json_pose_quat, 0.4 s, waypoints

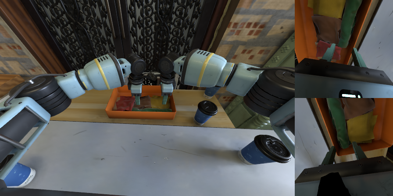R 608 -67 119, 0 0 -100, 100 3 0, 53. L 601 76 114, 1 0 -100, -100 -3 -1, 53. Base. Head 3 45. Camera 213 4 513, 70 4 -71, 5 -100 0
{"right": {"position": [0.608, -0.067, 0.119], "rotation": [0.001, 0.697, 0.717, 0.003], "gripper": 0.053}, "left": {"position": [0.601, 0.076, 0.114], "rotation": [0.004, -0.717, 0.697, -0.002], "gripper": 0.053}, "base": [0.000, 0.000, 0.000], "head": [0.054, 0.786]}

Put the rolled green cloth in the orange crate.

{"right": {"position": [0.570, -0.102, 0.165], "rotation": [-0.001, 0.693, 0.721, 0.001], "gripper": 0.090}, "left": {"position": [0.557, 0.143, 0.157], "rotation": [0.003, -0.722, 0.692, -0.001], "gripper": 0.090}}
